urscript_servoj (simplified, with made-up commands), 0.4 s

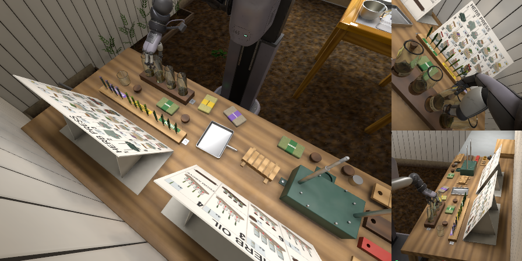R joints 140 72 49 128 76 64 -124, 459 -197 122, 0 1 -100, 100 3 0, 32, tips 12 17 104, 20 62 105, 5 62 105, -9 36 47. Torso joints 660. Base. Camera 863 277 652, -40 -28 -87, -58 82 0
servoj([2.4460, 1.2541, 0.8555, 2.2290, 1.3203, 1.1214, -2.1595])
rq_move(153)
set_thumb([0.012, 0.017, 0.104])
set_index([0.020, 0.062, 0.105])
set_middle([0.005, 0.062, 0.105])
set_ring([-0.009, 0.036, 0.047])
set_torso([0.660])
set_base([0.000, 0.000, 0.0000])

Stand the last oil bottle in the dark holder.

servoj([2.4124, 1.1360, 0.8729, 2.2492, 1.2371, 1.2937, -1.7263])
rq_move(200)
set_thumb([0.015, 0.044, 0.095])
set_index([0.018, 0.048, 0.101])
set_middle([0.005, 0.049, 0.101])
set_torso([0.659])
